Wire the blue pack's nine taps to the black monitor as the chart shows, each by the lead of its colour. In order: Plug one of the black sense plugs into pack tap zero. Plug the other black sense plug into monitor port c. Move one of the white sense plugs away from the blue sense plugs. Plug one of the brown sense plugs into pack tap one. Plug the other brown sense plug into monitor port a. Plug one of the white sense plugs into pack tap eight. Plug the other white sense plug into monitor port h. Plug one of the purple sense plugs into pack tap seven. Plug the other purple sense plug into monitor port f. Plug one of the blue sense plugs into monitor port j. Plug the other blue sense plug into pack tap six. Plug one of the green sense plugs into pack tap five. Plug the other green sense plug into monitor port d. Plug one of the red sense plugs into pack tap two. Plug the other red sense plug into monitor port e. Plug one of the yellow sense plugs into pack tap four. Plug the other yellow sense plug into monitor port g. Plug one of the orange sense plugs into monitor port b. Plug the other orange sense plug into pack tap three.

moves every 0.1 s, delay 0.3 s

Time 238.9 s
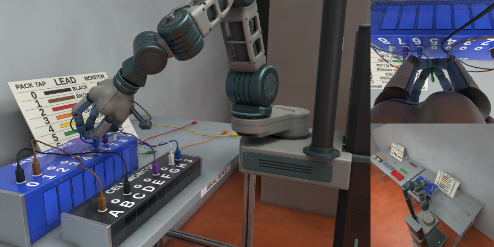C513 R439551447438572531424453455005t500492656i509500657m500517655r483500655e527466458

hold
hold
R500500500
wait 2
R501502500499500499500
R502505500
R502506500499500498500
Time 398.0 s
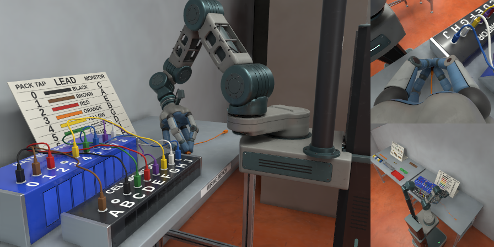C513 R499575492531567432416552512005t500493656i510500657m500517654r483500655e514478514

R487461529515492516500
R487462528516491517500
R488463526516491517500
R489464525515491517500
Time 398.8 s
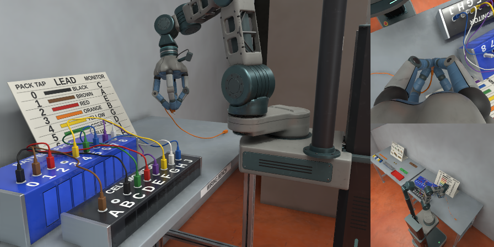C513 R489545516505595470400506504005t500493656i510500657m500517654r483500655e533463493

R488465521516492517500
R488464519516492517500
R487462515516492517500
R484460511516492517500
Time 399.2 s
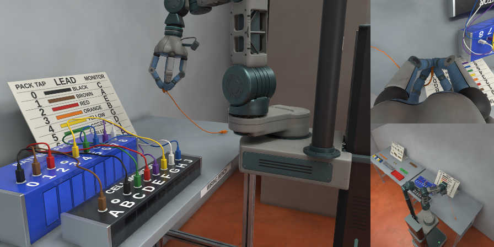C513 R483530526483598492402482489005t500493656i510500657m500517654r483500655e541461483

R481458506515492516500
R477455501513493515500
R473456494511494513500
R471459487510495511500
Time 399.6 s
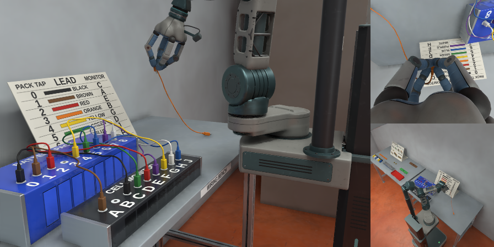C513 R476513532459590511412463471005t500493656i510500657m500517654r483500655e547461474

R469467477507496508500
R469476468504497505500
R470488460502499503500
R472496453e509497493
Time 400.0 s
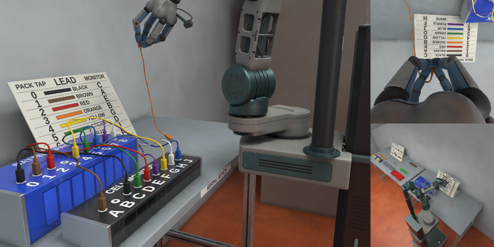C513 R464495529443579521422454458005t500493656i510500657m500517654r483500655e550462471

R475502449e503498491
R477505448
R478508448
R479510448501500500500
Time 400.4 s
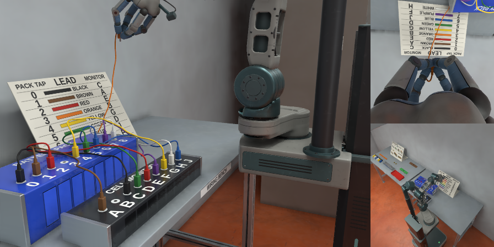C513 R451490511440577521424453455005t500493656i510500657m500517654r483500655e553461470

R481513447
R483517449
R485522451
R486524451
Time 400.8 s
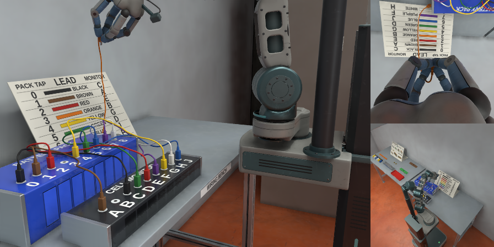C513 R442493489440577522424453455005t500493656i510500657m500517654r483500655e550461467

R487526451
R489527452
R490528452
R491527452e486514475
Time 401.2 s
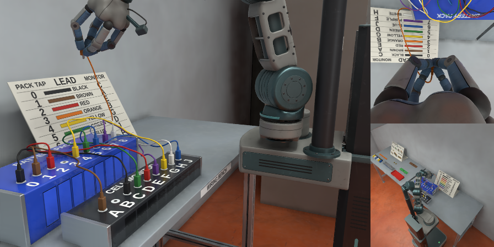C513 R435503468440577522424453455005t500493656i510500657m500517654r483500655e544464460

R492527451
R495528452
R499532459
R503538466
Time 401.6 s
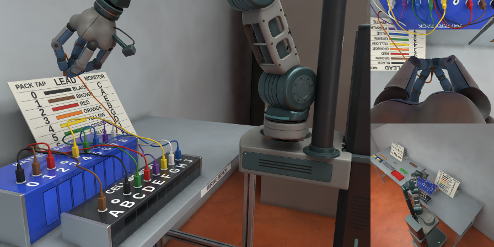C513 R431515447440577522424453455005t500493656i510500657m500517654r483500655e537468451

R507543476
R508546487
R506543495
R504537499e501509495
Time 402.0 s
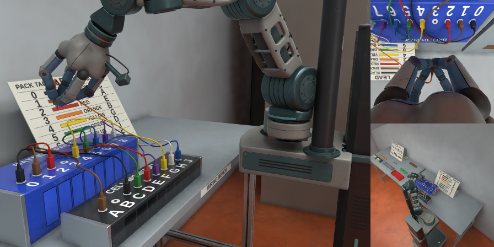C513 R431529430440577522424453455005t500493656i510500657m500517654r483500655e533474441

R502529500e499509496
R501521500
R500514501
R500508501
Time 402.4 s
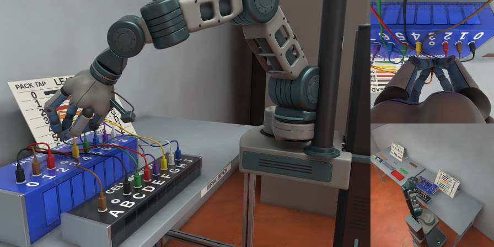C513 R433547428440577522424453455005t500493656i510500657m500517654r483500655e534477438

hold
R500500500
hold
hold
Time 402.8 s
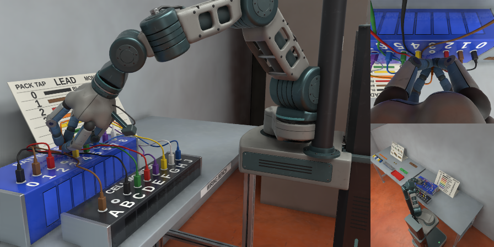C513 R433552427440577522424453455005t500493656i510500657m500517654r483500655e533479437

hold
hold
hold
hold
hold
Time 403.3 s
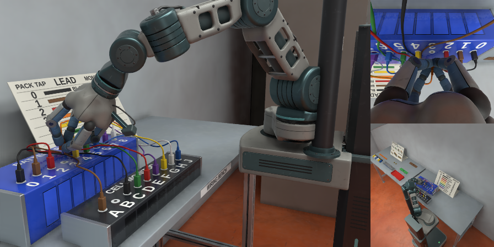C513 R433552427440577522424453455005t500493656i510500657m500517654r483500655e533479437

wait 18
R500497500
R499492499
R499486497
R498482496
R496481493
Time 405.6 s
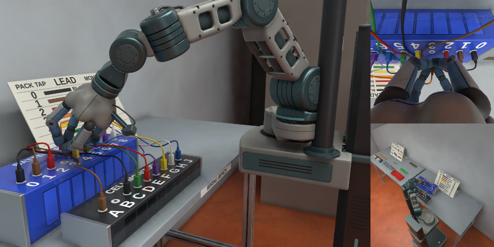C513 R433552427440577522424453455005t500493656i510500657m500517654r483500655e533479437

R494484490
R491488487
R490490484
R490491484
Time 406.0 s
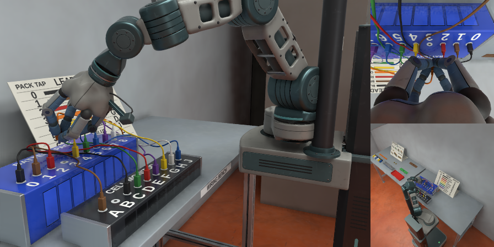C513 R432545425439577522424453455005t500493656i510500657m500517654r483500655e533478437

R491493486
R493495489
R495497493
R498498497
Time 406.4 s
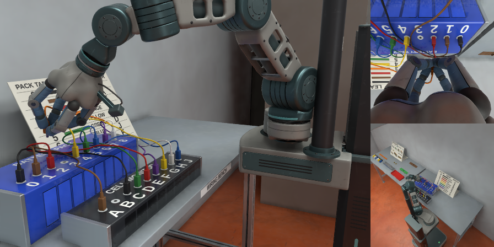C513 R428540419440577522424453455005t500493656i510500657m500517654r483500655e528482434

hold
R500499500
hold
hold
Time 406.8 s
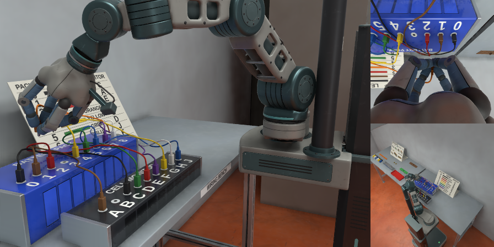C513 R425539416440577522424453455005t500493656i510500657m500517654r483500655e525484432

hold
hold
hold
hold
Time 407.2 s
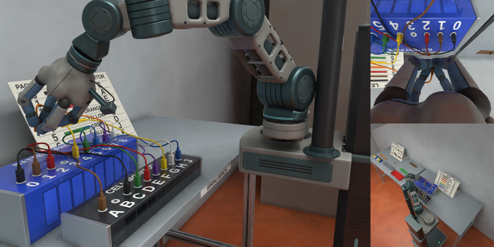C513 R425539416440577522424453455005t500493656i510500657m500517654r483500655e525484432

hold
hold
hold
hold
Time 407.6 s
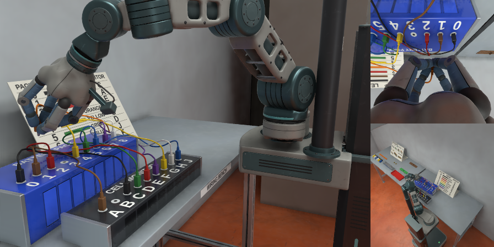C513 R425539416440577522424453455005t500493656i510500657m500517654r483500655e525484432

hold
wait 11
R501500500
R504499498
R509498495
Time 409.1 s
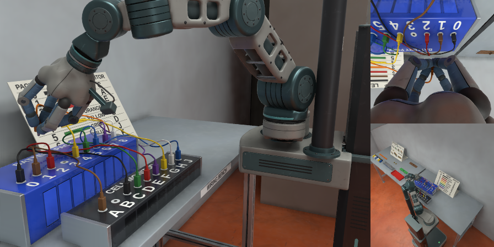C513 R425539416440577522424453455005t500493656i510500657m500517654r483500655e525484432

R519497490500501500500
R530497486500502500500
R541499483500502500500
R547502483500503500500e534495489
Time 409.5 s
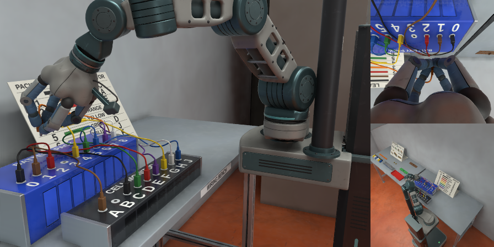C513 R428538414440577522424453455005t500493656i510500657m500517654r483500655e526484431

R551507484501503500500
R551513486501503500500
R545523491500503500500
R537532494
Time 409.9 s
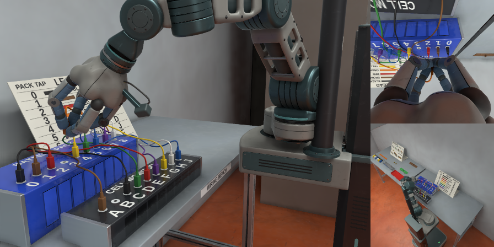C513 R446539407440577524423453458005t500493656i510500657m500517654r483500655e538481428

R526538495
R515539497
R506534498
R502526500
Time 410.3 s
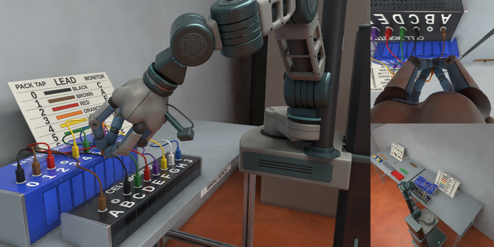C513 R464550403440576526422452460005t500493656i510500657m500517654r483500655e551479426

R501517500
R501510500
R500503500500500500500
hold
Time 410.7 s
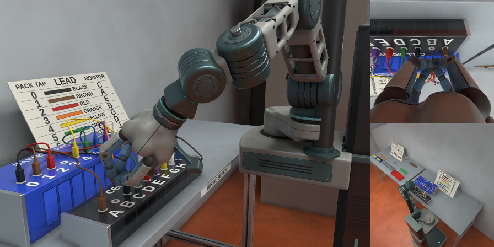C513 R466563403441576526421453460005t500493656i510500657m500517654r483500655e552482423

hold
R500500500
hold
hold
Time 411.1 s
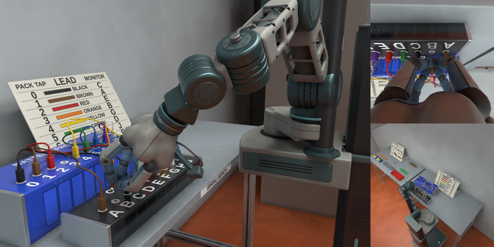C513 R466565403441576526421453460005t500493656i510500657m500517654r483500655e552482423

hold
hold
hold
hold
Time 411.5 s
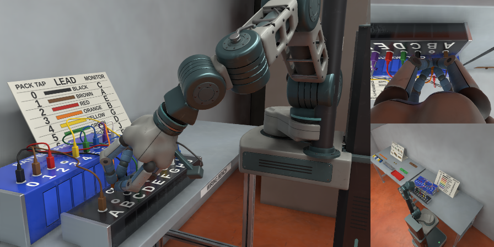C513 R466565403441576526421453460005t500493656i510500657m500517654r483500655e552482423

hold
hold
hold
R500501500501501499500
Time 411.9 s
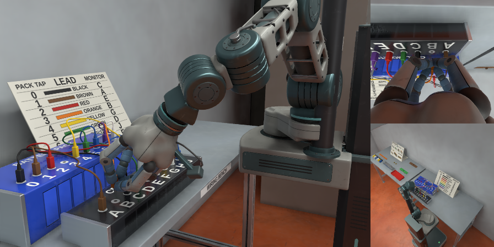C513 R466565403441576526421453460005t500493656i510500657m500517654r483500655e552482423

R499503500501501498500
R499505500501502498500
R499506500501502497500
R499505500501501497500
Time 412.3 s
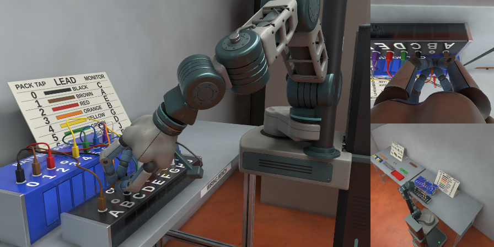C513 R466565403442577527421454460005t500493656i510500657m500517654r483500655e551483422

R500506500
R501505500
R501505500
R500504500
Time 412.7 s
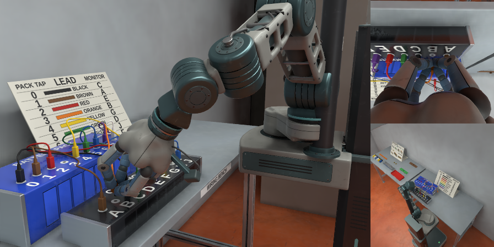C513 R466567403446579529418457461005t500493656i510500657m500517654r483500655e549485421

R500504500500501500500
R500503500
R500503500500500499500e502504500
R500503500499500498500
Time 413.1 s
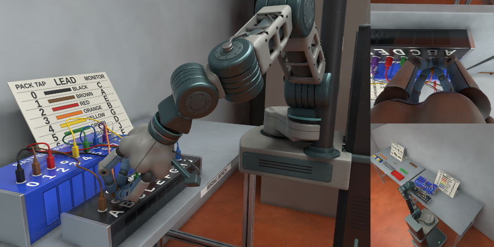C513 R466570403446579529418457462005t500493656i510500657m500517654r483500655e548485420

R500503500498500497500
R499503500497500494500
R500504500495499490500
R499505500494499488500
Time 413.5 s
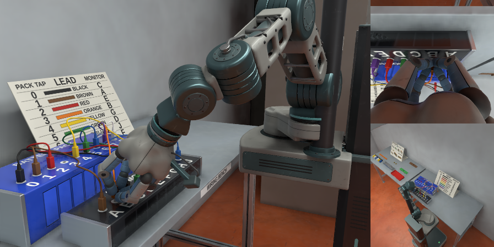C513 R466571403447580529417458463005t500493656i510500657m500517654r483500655e548487420

R499506500494500487500
R499508500495500488500
R500508500496499491500
hold
